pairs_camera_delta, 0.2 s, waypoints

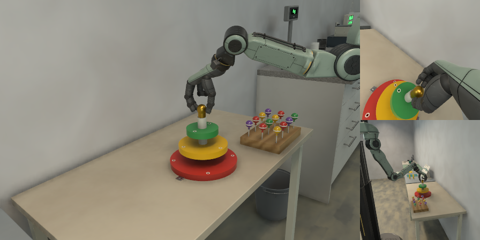R 75 -44 1043, 6 93 36, -77 -19 61, 39, tips 19 27 149, 31 85 150, 8 85 149, -13 49 79. Camera 547, -6 -94 -35

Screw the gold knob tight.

position x=+0 y=+0 z=+0 rotation rx=-1.3 ry=-14.9 rz=-5.8 grip=-1 thumb thumb_x=+0 thumb_y=-1 thumb_z=+0 index index_x=+0 index_y=-1 index_z=+0 middle middle_x=+0 middle_y=+1 middle_z=+0 ring ring_x=+0 ring_y=+0 ring_z=-1
